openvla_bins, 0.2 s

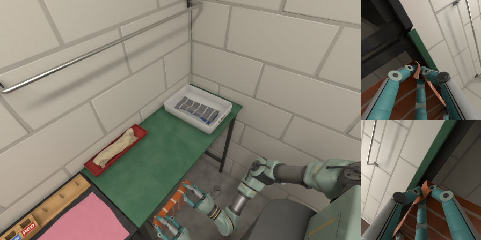R 21 301 881, -76 -62 20, -22 53 82, 2, tips 0 -4 148, 9 7 148, -8 8 148. L -85 406 792, -76 -62 20, 22 -53 -82, 1, tips 0 4 148, 9 -7 148, -8 -5 148. Base. Camera 1625, -3 -70 -72

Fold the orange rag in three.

128 128 127 127 129 127 29 128 128 128 128 128 128 128 128 128 128 128 127 127 129 127 31 128 128 128 128 128 128 128 128 128 128 128 128
